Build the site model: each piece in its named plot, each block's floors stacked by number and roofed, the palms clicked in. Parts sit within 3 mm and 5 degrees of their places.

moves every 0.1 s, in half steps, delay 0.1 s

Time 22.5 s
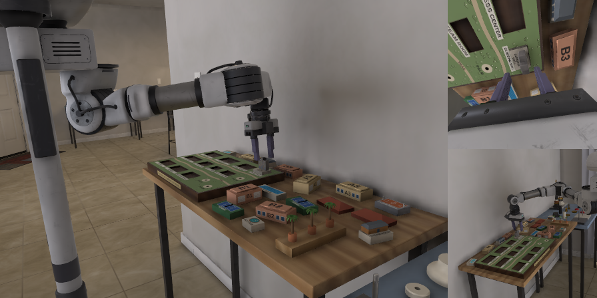C513 R531569520504599490586501550049e510505437

R527496433502504501500e487494443
R535500414502506501500e483502430
R539502404503506502500e475502419
R541502401503506502500e473502425
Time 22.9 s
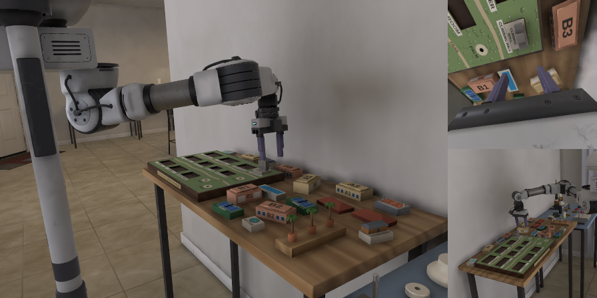C513 R537567506503600491588502547067e507504426

R541500401502506501500e471500431
R541500401503506500500e471506436
R541500401503506500500e470508440
R541500401502506501500e471506448
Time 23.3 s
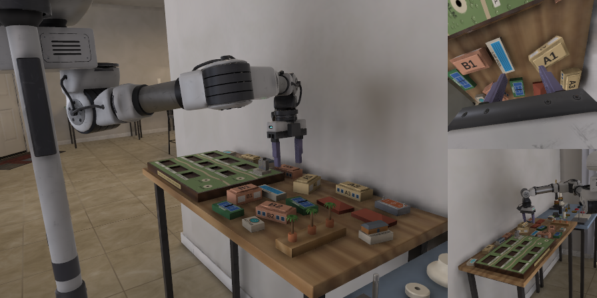C513 R546567485502600493590501543067e501505410

R541500401502506501500e470502453
R541500401503506500500e471504456
R541500401503506500500e475502464
R541500401502506501500
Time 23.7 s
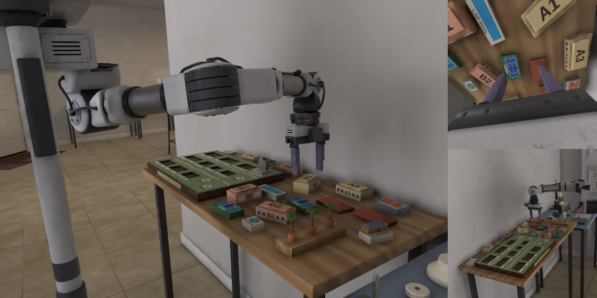C513 R556567463501600495592501539067e494506399

R541500401502506501500
R543500402503506500500e482510477
R541500401503506500500e488506483
R540502403503506500500e491504488
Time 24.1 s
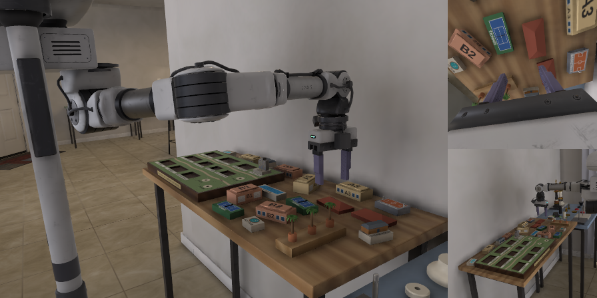C513 R565567441500600497594501535067e489508392

R539510404502506501500e498510496
R538520409502506501500e500514500
R532532424e503522502
R524544448501502498500e503526502
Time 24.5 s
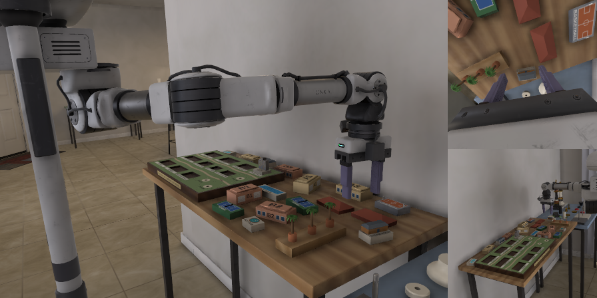C513 R574569420499600500595501531067e489510391

R514542471e505518504
R507528488e503510502
R501512498e498510499
Re498502499
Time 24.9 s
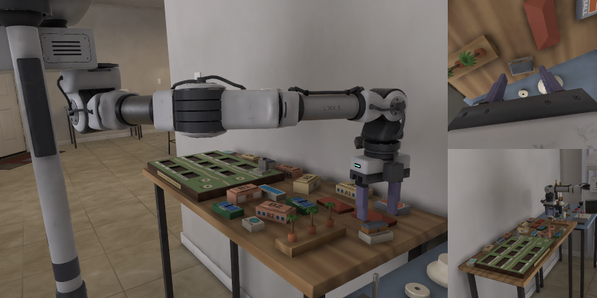C513 R578577412500600501595500530067e489514392

hold
hold
hold
R498504499500502500500
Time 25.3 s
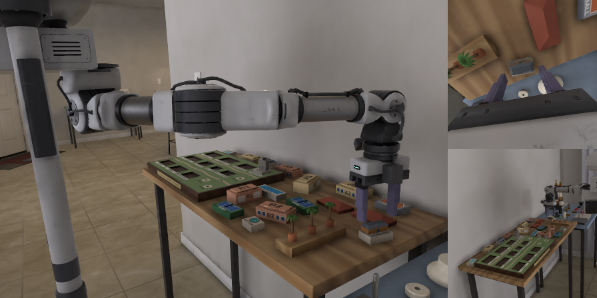C513 R577577412500600500595500530067e489514392

R498510499
R500522500
R500530500
R500534500
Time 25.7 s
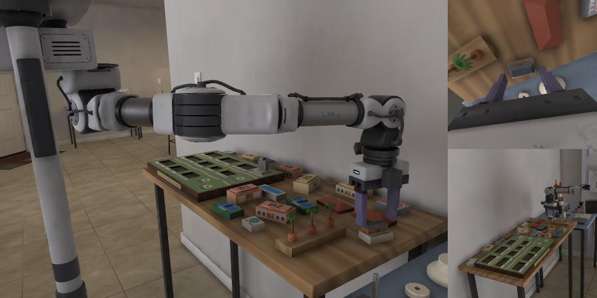C513 R577581412500600500596500529067e489516392

R500534500
R500526500
R500514500
hold
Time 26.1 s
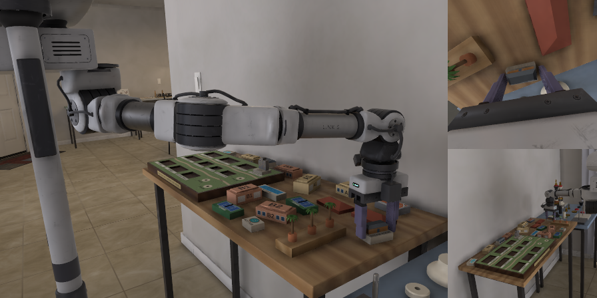C513 R577587412500600500596500529067e489519392

hold
R500500500500500500481
hold
hold
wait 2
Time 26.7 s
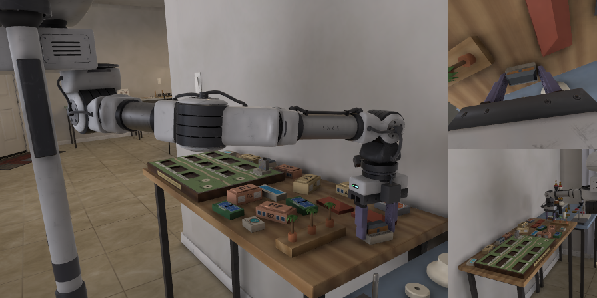C513 R577587412500600500596500529058e489520392

hold
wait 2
R500490500
R500478500
R500458500
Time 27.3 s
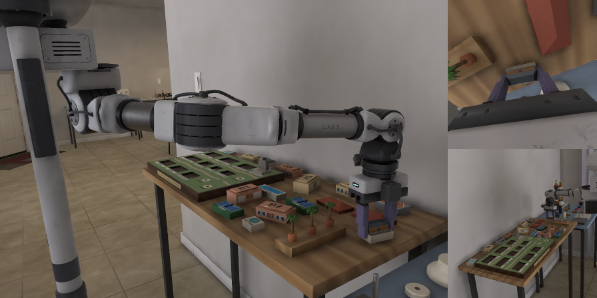C513 R577586412500600500596500529057e489520392

R498438503500502500500
R488428516500506500500e495456494
R478430533500512500500
R464442555500518500500
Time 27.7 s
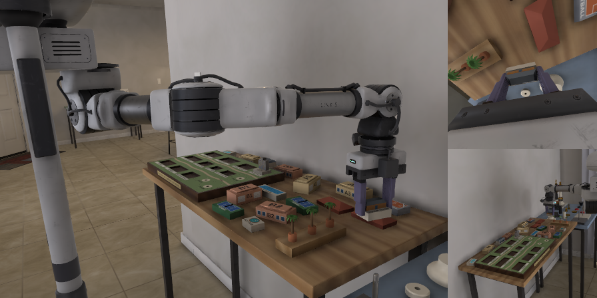C513 R575572415500600500597500526057e488513391

R452460574502524501500e487476488
R445480584502528501500e490482490
R441492586500530500500e492490491
R440500587502530501500e495492496
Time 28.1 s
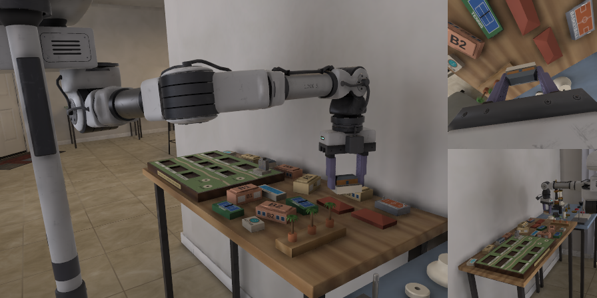C513 R565565431500600500600500507057e485507388

R441502589502530501500e502492504
R443502587500530503500e505494506
R443500587502528501500e512488514
R441500589502528501500
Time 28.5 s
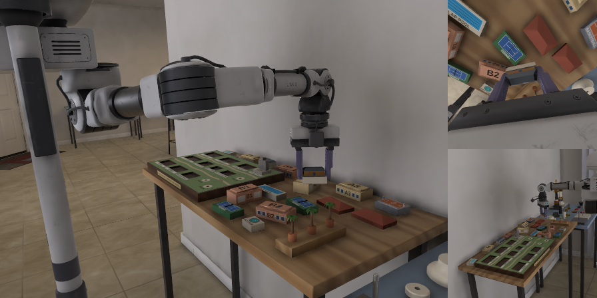C513 R552565450500600500599500485057e485505388

R441500589500530500500
R443500587500530500500e521488526
R441500586502530501500
R441500586502530501500
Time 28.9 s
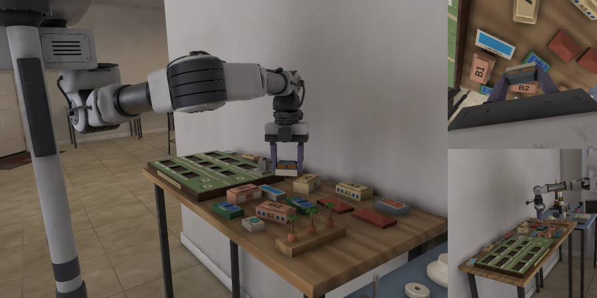C513 R539565469500600500593500463057e489503392

R443500587500530500500e530488543
R443500587499530502500e533484550
R443502587502530501500e533492552
R443508587502530501500e534496555
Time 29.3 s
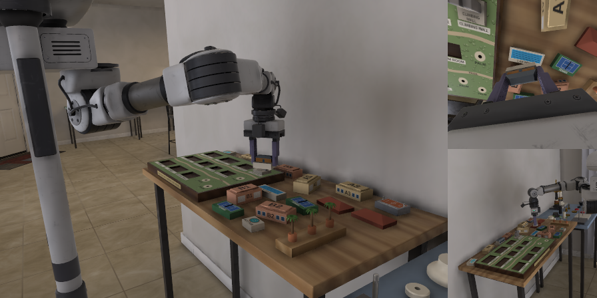C513 R526565488499600500582501443057e495500401

R441514586500530500500e535498564
R443522587500528500500e535500571
R443530587500528500500e534506575
R444534585502530501500e531512578
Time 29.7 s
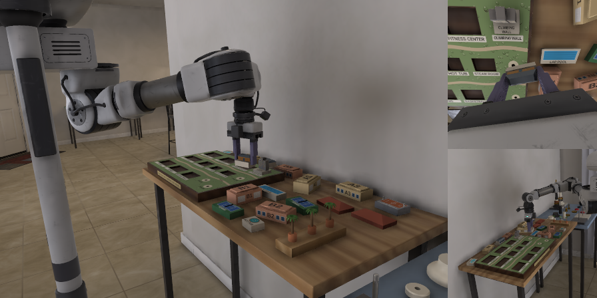C513 R513569507499600500568500427057e503500415

R445534581502528501500e527514580
R454530568500524500500
R466524552501518498500
R481514528500510500500
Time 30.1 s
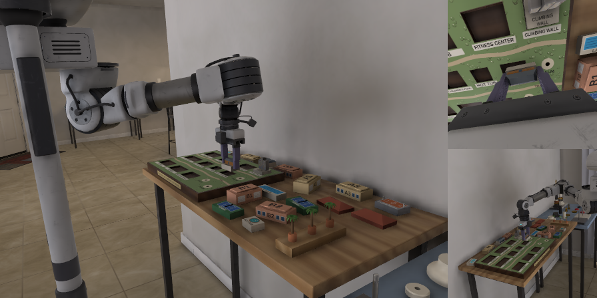C513 R502576523499600500552500415057e509502433

R492506511500504500500
hold
hold
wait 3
R500502500
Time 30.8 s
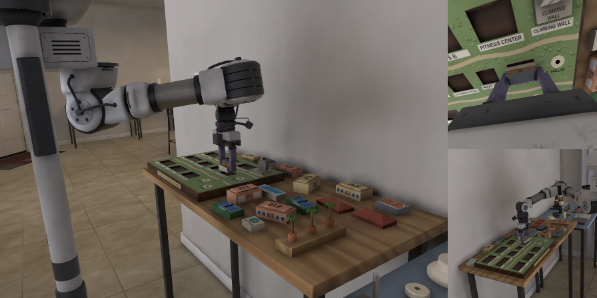C513 R500578526499600500550500413057e509504437

R500504503502500501500
R500508503
R502512501
R500516500
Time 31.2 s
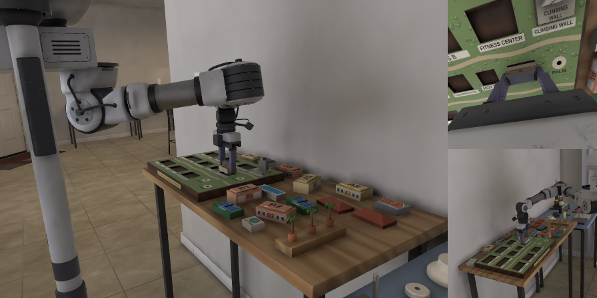C513 R500579526499600501550501413057e510505437

R500516500
R500512500
R500508500
R500506500
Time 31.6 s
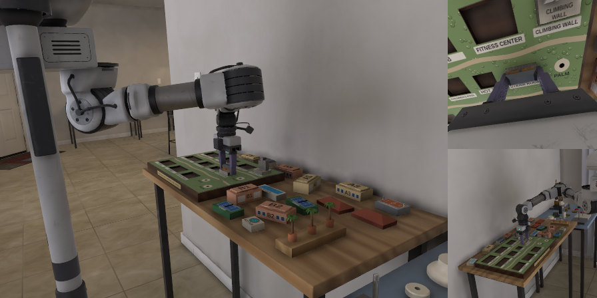C513 R500582526499600501550501413057e510507437

hold
hold
R500504500500500500510
hold
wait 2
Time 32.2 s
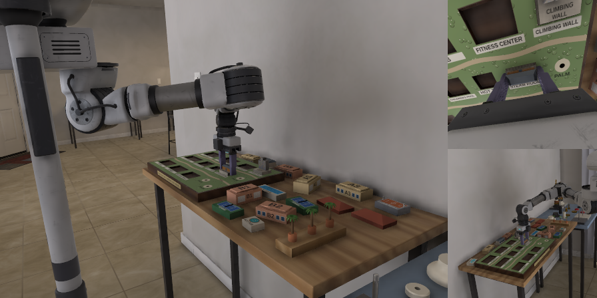C513 R500582526499600501550501413059e510507437

R501502498
hold
R501496498
R501486498e498486496
R501468498e496476495
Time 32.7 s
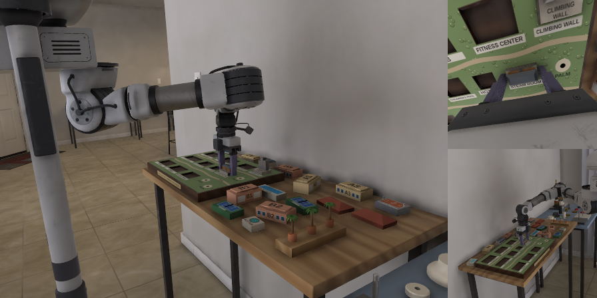C513 R500582526499600501550501413067e510507437

R500452500e495472496
R506452492500498500540
R517468478500498500540
R531484458500500500540
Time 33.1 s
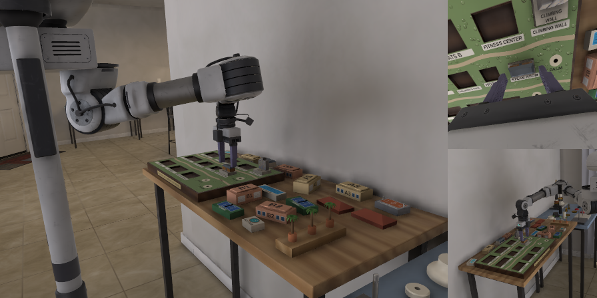C513 R500573525499600501550501413067e509501436

R544494438500500500540
R553500425500498500528e478496429
R560502420
R562500417
